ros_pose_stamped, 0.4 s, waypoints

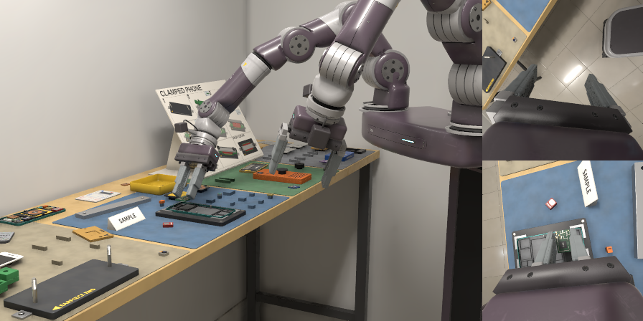R 614 -174 57, 46 41 -79, 66 -75 0, 29. L 494 233 181, 18 -35 -92, -93 24 -28, 94. Base. Camera 1009 1365 455, -32 -92 -20, -94 33 0
right_pose: {position: {x: 0.6140, y: -0.1744, z: 0.0566}, orientation: {x: -0.884, y: -0.334, z: -0.306, w: 0.117}}
right_gripper: {position: 0.0291}
left_pose: {position: {x: 0.4937, y: 0.2326, z: 0.1808}, orientation: {x: 0.581, y: -0.788, z: 0.200, w: 0.033}}
left_gripper: {position: 0.0940}
base: {forward: 0.0000, left: 0.0000, turn_left: 0.000}

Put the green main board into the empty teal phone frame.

right_pose: {position: {x: 0.6031, y: -0.1965, z: 0.0450}, orientation: {x: -0.885, y: -0.335, z: -0.302, w: 0.115}}
right_gripper: {position: 0.0262}
left_pose: {position: {x: 0.4939, y: 0.2323, z: 0.1806}, orientation: {x: 0.581, y: -0.788, z: 0.199, w: 0.033}}
